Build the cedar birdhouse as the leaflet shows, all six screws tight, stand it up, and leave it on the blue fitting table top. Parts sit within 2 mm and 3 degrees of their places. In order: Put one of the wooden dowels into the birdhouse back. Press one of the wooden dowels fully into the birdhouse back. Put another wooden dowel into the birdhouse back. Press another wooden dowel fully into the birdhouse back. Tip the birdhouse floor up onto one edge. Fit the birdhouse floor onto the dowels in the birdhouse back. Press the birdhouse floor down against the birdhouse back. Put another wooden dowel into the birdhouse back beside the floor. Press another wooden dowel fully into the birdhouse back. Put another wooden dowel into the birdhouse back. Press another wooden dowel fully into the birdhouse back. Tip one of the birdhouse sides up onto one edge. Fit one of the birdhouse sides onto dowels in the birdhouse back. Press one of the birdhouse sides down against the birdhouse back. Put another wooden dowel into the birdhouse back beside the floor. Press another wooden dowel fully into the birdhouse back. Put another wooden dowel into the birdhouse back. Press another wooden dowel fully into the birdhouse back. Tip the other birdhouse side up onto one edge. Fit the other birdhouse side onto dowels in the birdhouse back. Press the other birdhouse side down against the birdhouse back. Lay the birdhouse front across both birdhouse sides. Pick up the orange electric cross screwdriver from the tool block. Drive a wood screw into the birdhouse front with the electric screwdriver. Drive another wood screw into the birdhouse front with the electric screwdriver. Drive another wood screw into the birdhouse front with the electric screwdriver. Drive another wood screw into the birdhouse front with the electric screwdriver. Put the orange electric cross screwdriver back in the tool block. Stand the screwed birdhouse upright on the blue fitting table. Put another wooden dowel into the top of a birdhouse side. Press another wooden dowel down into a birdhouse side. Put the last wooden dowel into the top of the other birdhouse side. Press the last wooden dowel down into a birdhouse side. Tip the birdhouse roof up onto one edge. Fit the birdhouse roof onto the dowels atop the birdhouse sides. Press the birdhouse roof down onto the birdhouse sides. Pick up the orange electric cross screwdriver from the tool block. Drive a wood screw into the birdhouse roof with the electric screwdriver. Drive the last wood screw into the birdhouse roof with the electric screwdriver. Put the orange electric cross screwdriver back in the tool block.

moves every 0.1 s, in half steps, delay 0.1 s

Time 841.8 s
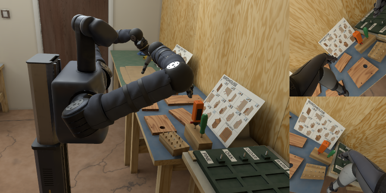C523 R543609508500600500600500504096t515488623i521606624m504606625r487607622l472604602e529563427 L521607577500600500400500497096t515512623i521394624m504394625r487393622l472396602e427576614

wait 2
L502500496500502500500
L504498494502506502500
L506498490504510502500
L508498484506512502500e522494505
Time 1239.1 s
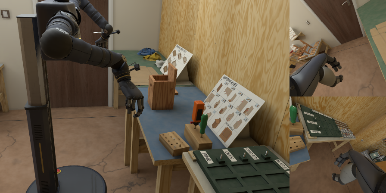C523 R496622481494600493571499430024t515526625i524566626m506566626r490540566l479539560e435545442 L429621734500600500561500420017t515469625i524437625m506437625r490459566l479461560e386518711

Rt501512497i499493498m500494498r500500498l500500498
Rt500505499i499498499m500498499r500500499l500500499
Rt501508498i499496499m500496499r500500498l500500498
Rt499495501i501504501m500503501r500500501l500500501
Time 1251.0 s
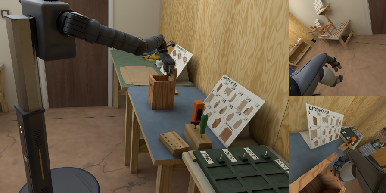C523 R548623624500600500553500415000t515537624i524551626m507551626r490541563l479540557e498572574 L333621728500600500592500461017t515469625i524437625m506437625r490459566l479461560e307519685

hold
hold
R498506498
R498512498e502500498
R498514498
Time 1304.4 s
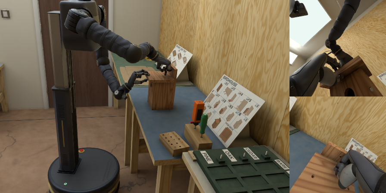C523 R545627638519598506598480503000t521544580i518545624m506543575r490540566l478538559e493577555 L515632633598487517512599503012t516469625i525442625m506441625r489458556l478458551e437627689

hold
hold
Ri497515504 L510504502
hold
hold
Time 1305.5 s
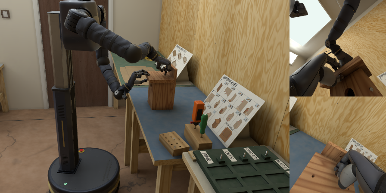C523 R545627638520598506598480503000t521544580i518546624m506543575r490540566l478538559e493577555 L515632633598487517512599503014t515471625i524441625m506441625r489458556l478458551e437627689

Ri497517504 Lt501502499i500495500m500495500
Lt500506499i500490500m500491500r500501502l500501502
Lt500506499i499491500r500501504
Lt499503500i499494500r501503505l501502505
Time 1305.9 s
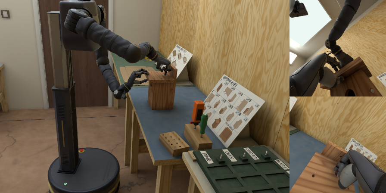C523 R544627638520598506598480503000t521544580i517547624m506543575r490540566l478538559e493577555 L515631633598487516512599503024t516475625i525435625m506435625r490458557l478458551e437627689

Lt499500500m500498500r500501506l501503504
Lt500498500l501502505
R506552500 Lr500499503l501501504
R506550500i497517504 Lr500500502l501500502
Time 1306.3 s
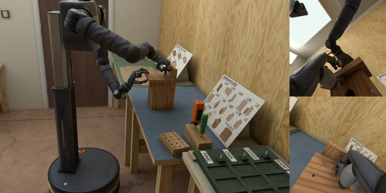C523 R544627638520598506598480503000t521544580i517547624m506543575r490540566l478538559e493577555 L515631633598487516512599503033t515478624i524430625m506430625r490460563l478461557e437627689

R506540500 L508506502r500500502l500500501
R506526500 L502506500
R506508500i498514503 L488508498
R506486500i498514503 L468508495
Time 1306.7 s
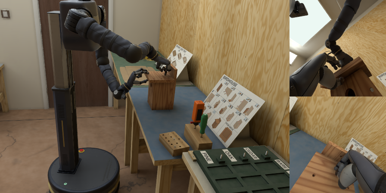C523 R544627638518598506598482504000t521544580i517548625m506543575r490540566l478538559e493577555 L514632633598488516512599503032t515477624i524430625m506430625r490460566l479461559e436627689

R504468498i498513502 L458506493
R500456500i500498500 L456504493
R496466498i501491498 L466502495
Ri502489498e504486498 L484502498
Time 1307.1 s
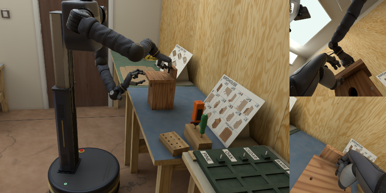C523 R545622638516599505599484504000t521544580i515563628m506543575r490540566l478538559e494575555 L507633631598488516511599503032t515477624i524430625m506430625r490460566l478461559e432628690

hold
Ri501496499
Ri500496499
Ri500496499
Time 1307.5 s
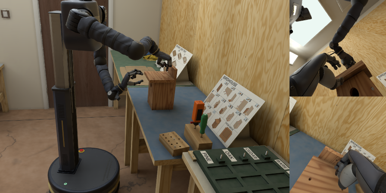C523 R545620638516599505599484504000t521544580i517552626m506543575r490540566l478538559e495573555 L505633631598488516512599503032t515477624i524430625m506430625r490460566l478461559e431627689

hold
hold
hold
hold
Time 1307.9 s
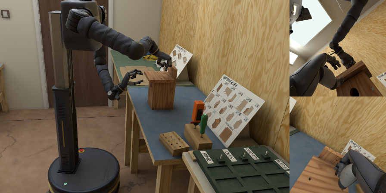C523 R545620637516599505599483504000t521544580i517548625m506543575r490540566l478538559e495573555 L505633631598488516512599503032t515477624i524430625m506430625r490460566l478461559e431627689

R500498500
R500488500
R500474500
R500462500
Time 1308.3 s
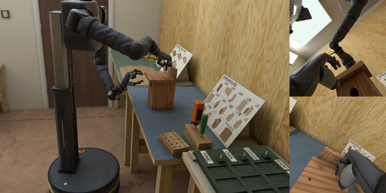C523 R545619638516599505599484504000t521544580i517548625m506543575r490540566l478538559e495572555 L505633631598488516512599503032t515477624i524430625m506430625r490460566l478461559e431627689

R500454500
R500458500
R498468500
R498482500
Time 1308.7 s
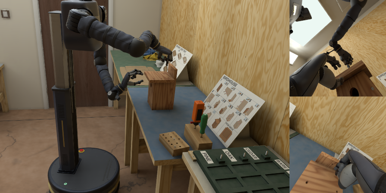C523 R545610638516599505599483504000t521544580i517548625m506543575r490540566l478538559e496569554 L505633631598488516512599503032t515477624i524430625m506430625r490460566l478461559e431627689

hold
hold
hold
Rt500500502i500503501
Rt499498518i499517504m500501511r500499505l500500501
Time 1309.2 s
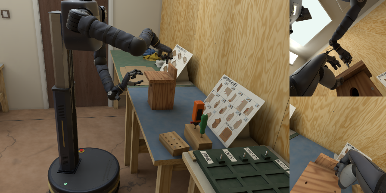C523 R545608637516599505599483504000t521544580i517548625m506543575r490540566l478538559e496568554 L505633631598488516512599503032t515477624i524430625m506430625r490460566l478461559e431627689

Rt497481538i500537504m499510532r499501525l501497514
Rt495458541i502547500m498538547r498527550l499511539
Rt495448524i504535497m498559537r498555550l495544546
Rt497462506i502523495m499552517r499563528l493566527
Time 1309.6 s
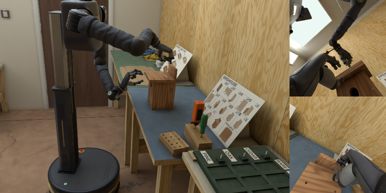C523 R545608638516599505599483504026t518528618i517582629m505554608r489542594l478535577e496568554 L505633631598488516512599503032t515477624i524430625m506430625r490460566l478461559e431627689

Rt499481498i503511497m500526502r500537506l496551506
R500500500t500493498m500510499r500518497l498526493
Rr500507498l500509496
hold
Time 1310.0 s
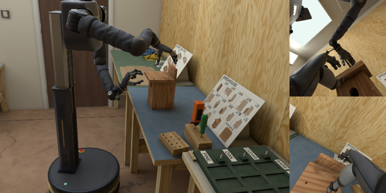C523 R545608638516599505599484504096t515489623i521603625m504604625r488601623l472599605e496568554 L505633631598488516512599503032t515477624i524430625m506430625r490460566l478461559e431627689

R504500488t500509501i500492500m500489500r500491500l500491504
R511502468500498502500t500517501i500488500m500487500r500487500l500493504e493490470
R517504442t500516501i500488500m500487500r500488500l500494503e485488450
R524504421500496502500t500513500i500489500m500487500r500488500l500492503e476490433
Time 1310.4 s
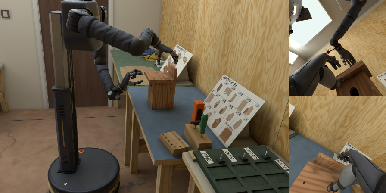C523 R546608635516599505599484504085t515497624i521596626m504597625r488597622l472596607e496567552 L505633631598488516512599503032t515477624i524430625m506430625r490460566l478461559e431627689

R526508407500496504500i500496500m500497500r500492500e468492427
R530512403498496504500t501523498i499487500m500493500r500493500l500493501e464490427
R530516403498496504500t500503500i500499500m500499500l500497500e462492433
R530518405498496504500t500516499i500491500m500493500l500500499e461492439
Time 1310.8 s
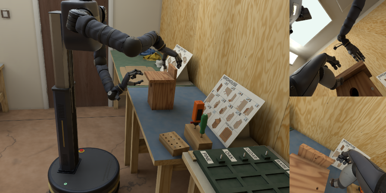C523 R551610616513599504599486507059t516513624i521585625m504588625r488586621l472586610e490565537 L505633631598488516512599503032t515477624i524430625m506430625r490460566l478461559e431628690

R530518405498496506500t499491501i500502500m500498500e461488443
R530516403i500501500
R530512403500496504500
R530512403500496504500
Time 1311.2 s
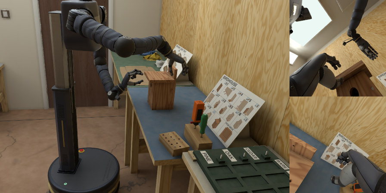C523 R558613596510599503599490510053t515515625i521582626m504583625r488584622l473583611e482563525 L505633631598488516512599503032t515477624i524430625m506430625r490460566l478461559e431628690

R532512403498496504500
R530514403498496504500t500499500
R530512403498496504500e482486480
R530512403498498504500
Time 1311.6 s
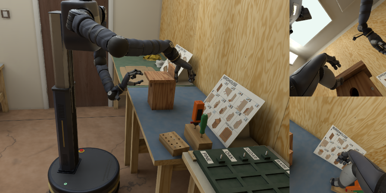C523 R564616575506600502599493513057t515511625i521583626m504583625r488584622l473583611e476561518 L505633631598488516512599503032t515477624i524430625m506430625r490460566l478461559e431628689

R530510403498498504500
R530512403498496504500
R530512405498496504500
R530512407498496504500
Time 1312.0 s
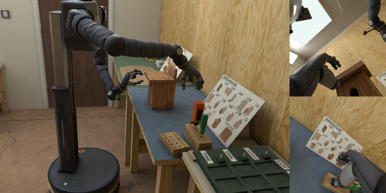C523 R571619554503600501599497516058t515511625i521583626m504583625r488584622l473583611e473560516 L505633631598488516512599503032t515477624i524430625m506430625r490460566l478461559e431628689

R528510417
R522510432498498502500
R513506456
R504502482500498500500
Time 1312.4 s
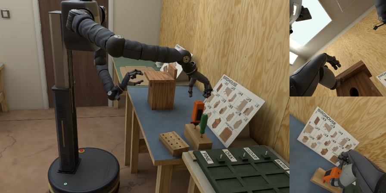C523 R577621536501600501598499518058t515511625i521583626m504583625r488584622l473583611e475561518 L505633631598488516512599503032t515477624i524430625m506430625r490460566l478461559e431628690

hold
hold
R500500500
hold
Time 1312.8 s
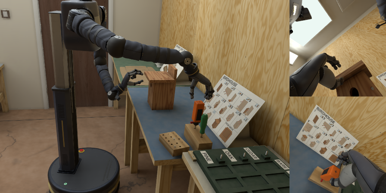C523 R577621534500600501598499519058t515511625i521583626m504583625r488584622l473583611e475562518 L505633631598488516512599503032t515477624i524430625m506430625r490460566l478461559e431628690

hold
hold
R500514498500500502500
R502530496502502502500e510508510
R502548496502502502500e510516514
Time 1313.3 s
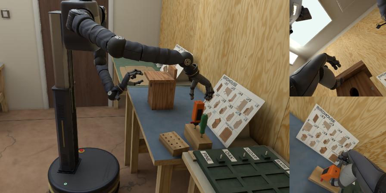C523 R577623534500600501598500518058t515511625i521583626m504583625r488584622l473583611e476562519 L505633631598488516512599503032t515477624i524430625m506430625r490460566l478461559e431628689

R502558496502502502500e508522516
R500568498
R500568502
R498562502
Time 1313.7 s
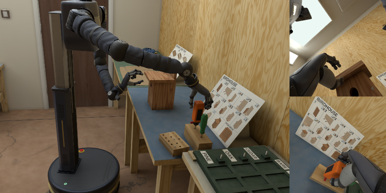C523 R578636533498600502598501517058t515511625i521583626m504584625r488584622l473583611e478567522 L505633631598488516512599503032t515477624i524430625m506430625r490460566l478461559e431628690

R498550502
R500528500
R500510500
hold
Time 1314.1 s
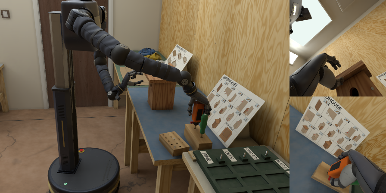C523 R578645533499600502598501517058t515511625i521583626m504584625r488584622l473583611e479572526 L505633631598488516512599503032t515477624i524430625m506430625r490460566l478461559e431628690

Rt500504500i500496500m500496500r499496500l499504498
Rt500505500i500495500m500495500r499495500l499503498
Rm500495500r500495500l499503498
Rt500504500i500495500m500495500r500495500l499503498
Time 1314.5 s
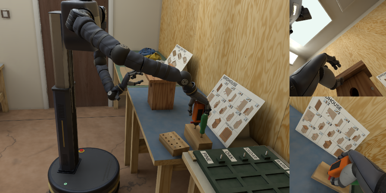C523 R577645533499600502598501517050t515514625i521579626m504580625r487580622l473583611e479572526 L505633631598488516512599503032t515477624i524430625m506430625r490460566l478461559e431628690

Rt500504500i500495500m500495500r500495500l499503498
Rt500504500i500495500m500495500r500495500l499503498
Rt500504500i500494500m500495500r500495500l499508498
Rt500505499i500496499m500499500r500494500
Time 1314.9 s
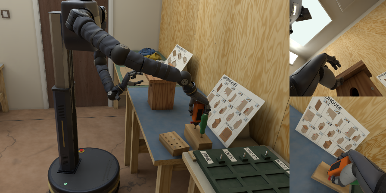C523 R578645533499600502598501517042t515518625i521575626m504575625r487574622l473582611e479572526 L505633631598488516512599503032t515477624i524430625m506430625r490460566l478461559e431628690

Rt501519496i500489498m500496499l499506498
Rt503532490i500483495m500492497r500495499l500501500
R498496502t503535488i499480495m500490497r501494498l500499500
R500484502t503536487i499478494m500488497l500498501
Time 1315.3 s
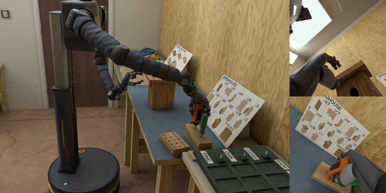C523 R578645533499600502598501517036t515522624i521573625m504573625r487572622l472589609e479572526 L505633631598488516512599503032t515477624i524430625m506430625r490460566l478461559e431628690

R500468502
R500448500
R500434502l500501500
R500428500
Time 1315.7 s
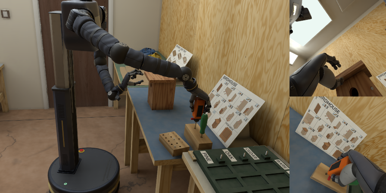C523 R578638533499600502599501517036t516522624i521573625m504573625r487572621l472587610e478570524 L505633631598488516512599503032t515477624i524430625m506430625r490460566l478461559e431628690

R500432502e494464482
R500444500e494468486
R500458502
R498476500
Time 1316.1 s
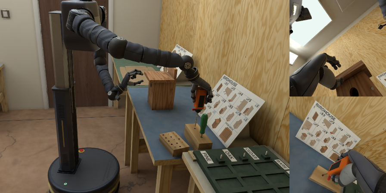C523 R578625533499600502598501517036t516522624i521573625m504573625r487572621l472588610e477563520 L505633631598488516512599503032t515477624i524430625m506430625r490460566l478461559e431628690

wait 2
R500498502
Rt501535487m501489496
hold
R500496502
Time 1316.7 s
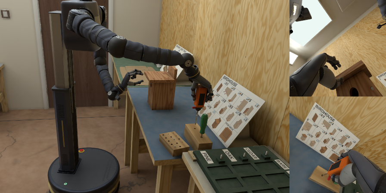C523 R578624533499600502598501517036t516522624i521573625m504573625r487572621l472588610e477562519 L505633631598488516512599503032t515477624i524430625m506430625r490460566l478461559e431628689

hold
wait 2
R498492502 L498496500
R498480502e500482498 L498484500e498484498
R498464500e500466500 L498466502e498466498
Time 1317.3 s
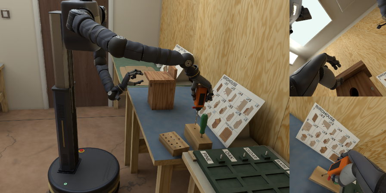C523 R578623534499600502598501517036t516522624i521573625m504573625r487572621l472588610e477562519 L505633631598488516512599503032t515477624i524430625m506430625r490460566l478461559e431628690

R500448500e500454500 L498452502e498454500
R498444502e500450498 L498446502e498456504
R500446502t500535487e500452498 L500450502e500458504
R498454500e500458500 L500458502e500458500
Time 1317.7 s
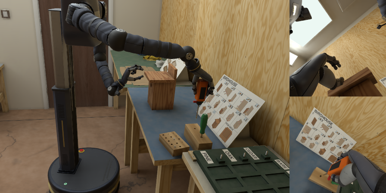C523 R578614534499600502598501517036t516522624i521573625m504573625r487572621l472588610e477553519 L505624631598488516512599503032t515477624i524430625m506430625r490460566l478461559e430619690

R500456500e500458500 L500458500e500458498
R500460500e500458500 L500460500e502458496
R500472502e502466502 L498472500e504462492
R498488502 L498490500
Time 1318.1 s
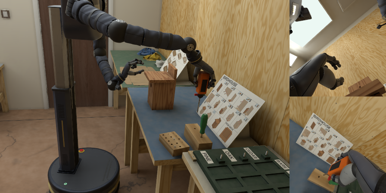C523 R578605533499600502599501517036t515522624i521573625m504573625r487572621l472588610e477544519 L505615631598488516512599503032t515477624i524430625m506430625r490460566l478461559e430610690

hold
hold
hold
hold
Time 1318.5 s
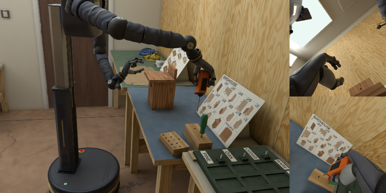C523 R578604534499600502598501517036t515522624i521573625m504573625r487572621l472588610e477542519 L505614631598488516512599503032t515477624i524430625m506430625r490460566l478461559e431608689

R484508494500506500500 L502488504506494504500t500501500i500499500m500499500
R466524483500512498500 L508478506510488510500
R449540471498518498500 L512468508514480514500
R439546463498524500500 L514460510516476518500
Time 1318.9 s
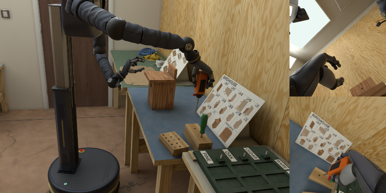C523 R575607532499600502599501513036t515522624i521573625m504573625r487572621l472588610e474543517 L506612632598491520508599507033t515477624i524429625m506429625r490460566l478461559e429608690

R433554460500526500500 L516456510518476520500
R433556462500526500500 L518456512520476520500
R433556464498526500500 L518456512520474520500
R437552465498526500500 L520456512520474520500
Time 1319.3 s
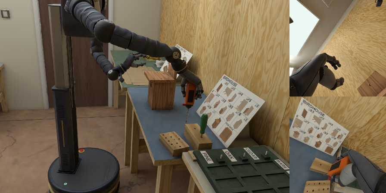C523 R561618524500600502600500495036t515522624i521573625m504573625r487572621l472588610e462545509 L510603634593501537491598519034t515478624i524429625m506429625r490460566l478461559e424608691

R447542469498520500500 L520458512520474520500
R459530477498516500500 L518460510520476520500
R478514487 L516466508519478522500
R492504498 L514472508521482523500e498498484
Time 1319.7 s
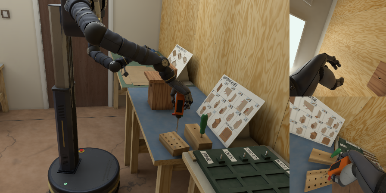C523 R550628517500600500598500480036t515522624i521573625m504573625r487572621l472588610e454547505 L513595637584509554472591529034t515478624i524429626m506429625r490460566l478461559e419607686

R500498502500500500500 L508484506523486523500e514502502
L506492504525490525500e524504513
L504498502527490527500e516502506
L502498500527492527500e512500502
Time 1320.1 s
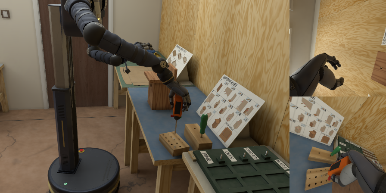C523 R549629517500600500598500478036t515522624i521573625m504573625r487572621l472588610e453547505 L515591639575512565453579540034t515478624i524429626m506429625r490460566l478461559e421607685

L500500498527492527500e510500500
L500498500527492525500e514500498
L502500500525492525500e514500496
L502500502525492527500e518502494
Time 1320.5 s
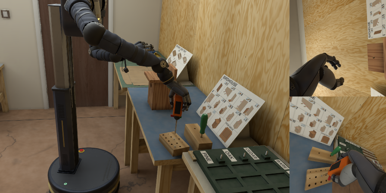C523 R549629516500600500598500479036t515522624i521573625m504573625r487572621l472588610e454547505 L516591639568512572437559550034t515478624i524429625m506429625r490460566l478461559e424607684

L502500502527492527500e528502499
L502500500527494527500e534500501
L500500500527496525500
L496500498527500525500e516500500
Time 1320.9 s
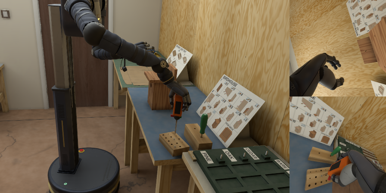C523 R549629517500600500598500479036t515522624i521573625m504573625r487572621l472588610e454547505 L516591639562510578425534556034t515478624i524429625m506429625r490460566l478461559e429608684

L494500496529504523500e522500509
L494500498529506523500
L494502498529506523500
L494500498529506523500
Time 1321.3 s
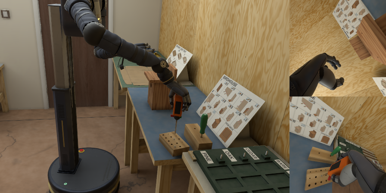C523 R549629517500600500598500479036t515522624i521573625m504573625r487572621l472588610e454547505 L515591638562503578422508562034t515478624i524429625m506429625r490460566l478461559e432608685

L494500496529506523500
L494500496529508523500
L494502496529508523500e508500500
L494500498529506523500e530500507
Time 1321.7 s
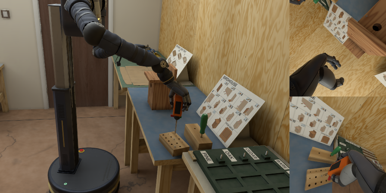C523 R549629517500600500598500479036t515522624i521573625m504573625r487572621l472588610e454547505 L514591637566497575426481564034t515478624i524429625m506429625r490460566l478461559e430607683

L494500498529506523500
L494502498529506523500
L492506498529508523500
L490512496530510521500e518498504
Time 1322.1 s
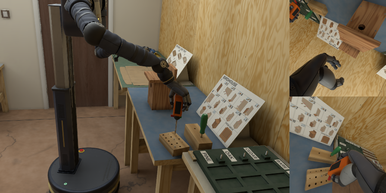C523 R549629517500600500598500479036t515522624i521573625m504573625r487572621l472588610e454547505 L514591636570492571434456561034t515478624i524429625m506429625r490460566l478461559e433607683

L490524498530512521500e532498519
L492536500530512519500e521500523
L492546502530514519500
L490548500530516519500
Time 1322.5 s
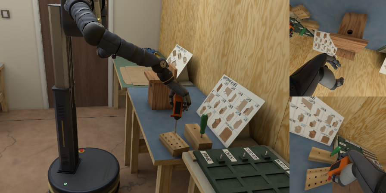C523 R549629516500600500598500479036t515522624i521573625m504573625r487572621l472588610e454547505 L512596635578488562447434553034t515478624i524429625m506429625r490460566l478461559e437607686

L488550498530518519500
L488550498528518519500
L488550500528516519500
L490550500528516519500
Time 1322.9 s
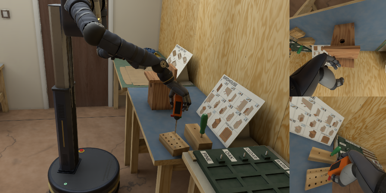C523 R549629517500600500598500479036t515522624i521573625m504573625r487572621l472588610e454547505 L510607634586487549464417542034t515478624i524429625m506429625r490460566l478461559e436607690

L490550500530516519500
L490550500530518519500
L490548500528518519500
L490548500528516519500
